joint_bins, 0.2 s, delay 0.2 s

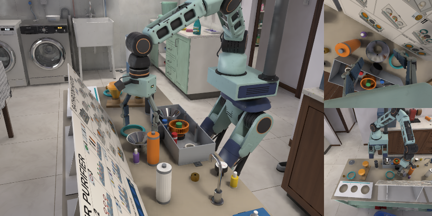R joints -51 52 -39 76 33 63 -34, 554 287 914, 0 0 -100, 68 -73 0, 104. Torso joints 353. Base. Camera 754 1110 1361, -29 -86 -41, -95 31 2

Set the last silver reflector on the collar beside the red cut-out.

128 128 128 128 128 128 128 192 128 128 128 128
